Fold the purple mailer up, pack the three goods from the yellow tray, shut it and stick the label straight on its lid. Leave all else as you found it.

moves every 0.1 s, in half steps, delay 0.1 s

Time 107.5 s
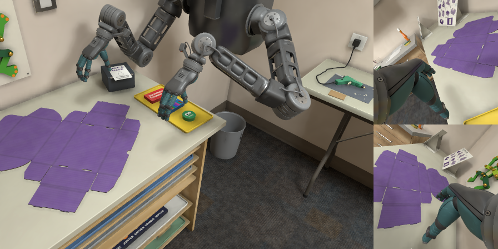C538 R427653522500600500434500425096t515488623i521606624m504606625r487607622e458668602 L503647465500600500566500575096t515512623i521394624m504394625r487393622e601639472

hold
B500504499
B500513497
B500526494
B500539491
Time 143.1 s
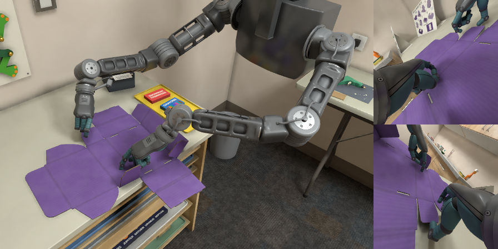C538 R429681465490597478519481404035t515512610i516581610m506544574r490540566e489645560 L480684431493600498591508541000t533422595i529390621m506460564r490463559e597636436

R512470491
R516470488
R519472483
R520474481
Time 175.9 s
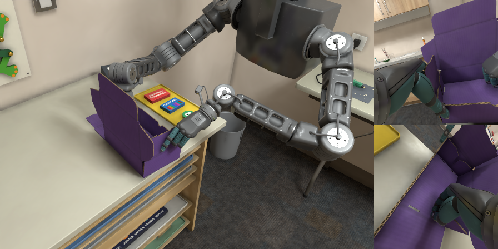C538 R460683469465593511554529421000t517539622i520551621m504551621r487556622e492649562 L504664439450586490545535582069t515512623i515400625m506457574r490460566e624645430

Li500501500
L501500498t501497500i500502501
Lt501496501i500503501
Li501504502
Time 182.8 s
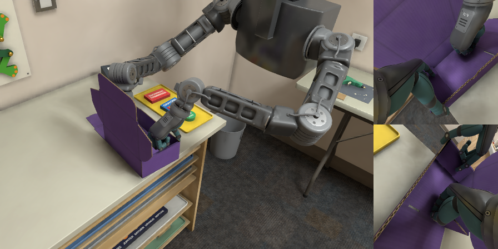C538 R460683469465593511554529421000t517539622i520551621m504551621r487556622e492650562 L497671443511599507585487551064t518509622i516403626m506457574r490460566e601630430

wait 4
Li498501500
hold
hold
hold
Li499501500
Li499500500
hold
hold
Li499499499
hold
L506504497500502500500
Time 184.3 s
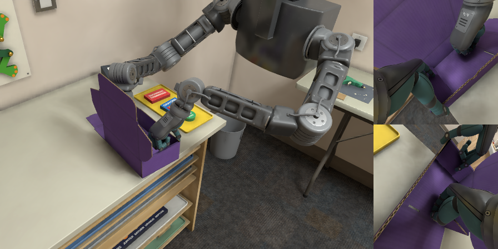C538 R460683469465593511554529421000t517539622i520551621m504551621r487556622e492650562 L497671443511599507585487551064t518509622i515403626m506457574r490460566e601630430

L515510494499518502500e518496489
L521516491499534502500t499496502i498503501
L520518489499540502500t499498501i499502501
L519518488500540500500t498497502i500506502
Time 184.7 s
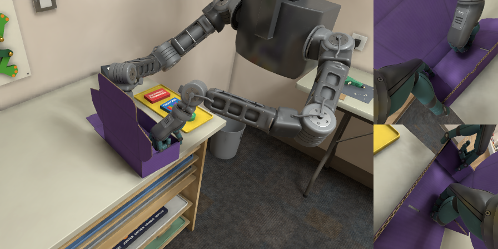C538 R460683469465593511554529421000t517539622i520551621m504551621r487556622e492650562 L499672442510599504592489537064t519509623i514402625m506457574r490460566e606629428

L515518486500540500500t496495501i500507501
L510516483500538500500t495492503i500509502
L506514481503536499500i500507501
L508514482503536499500i500501501
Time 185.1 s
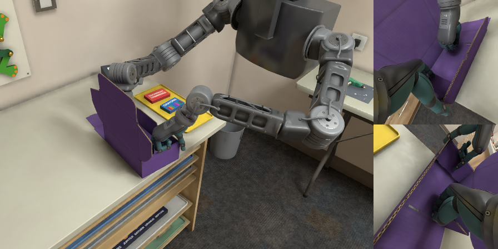C538 R460683469465593511554529421000t517539622i520551621m504551621r487556622e492650562 L499673439508600500599492511058t515505625i515407627m507457572r490460565e609629427

L507514483503530499500t500491501i500504501m500499501r500499500
L508514486503526499500t501482500i501514501m500499499r500500497
L505514487501522498500t502472499i502527500m500500498r500500497
L504514489501520498500t501486499i501516500m500500497r500500497
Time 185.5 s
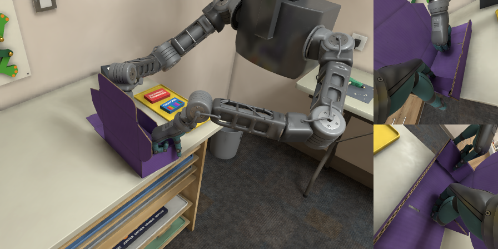C538 R460683469465593511554529421000t517539622i520551621m504551621r487556622e492650562 L499673437507600499599493490039t515489626i515413628m507456569r490460564e609629427

L506514490503520499500t500500499i500504499m500500497r500500497
L505512491503520499500t500502498i500503497m500499499
L503512490501520498500t499505499i499500498m500500502r500500501
L502512492501518498500t500501499i499502498m500500505r500499504
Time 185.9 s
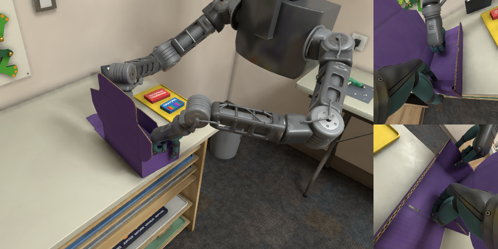C538 R460683469465593511554529421000t517539622i520551621m504551621r487556622e492650562 L498673436505600498597494475027t516481625i517422626m507456566r490460560e608630427

L502512492503518499500t499512500i498491499r500500504
L502514492503520499500t500508500i499494500
L501514494500520500500t500506500i499494500m499500505r500500503
L500516496500520500500t500499500i499501500m499500506
